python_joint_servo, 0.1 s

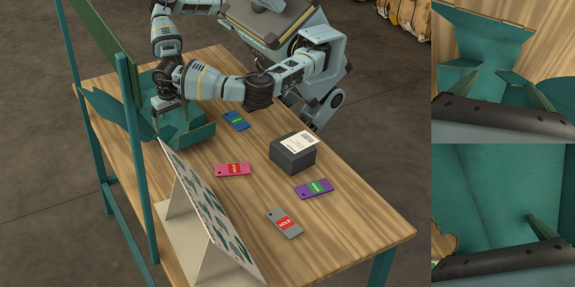R joints 140 12 -117 92 -74 67 -18, 514 -31 13, 2 0 -100, 100 2 2, 100. L joints 128 21 -89 73 95 -95 -37, 605 123 93, -2 0 -100, 100 2 -2, 102. Torso joints 317. Base. Camera 1189 1409 1172, -39 -66 -64, -85 53 -3
right.servo_j([2.443, 0.211, -2.045, 1.613, -1.298, 1.161, -0.306])
right.gripper.move(0.100)
left.servo_j([2.228, 0.375, -1.551, 1.272, 1.652, -1.653, -0.650])
left.gripper.move(0.102)
torso.move(0.317)
base.move(0.000, 0.000, 0.000)

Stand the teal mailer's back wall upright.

right.servo_j([2.416, 0.202, -2.053, 1.586, -1.291, 1.161, -0.329])
left.servo_j([2.246, 0.401, -1.566, 1.343, 1.701, -1.670, -0.612])
left.gripper.move(0.092)
torso.move(0.315)
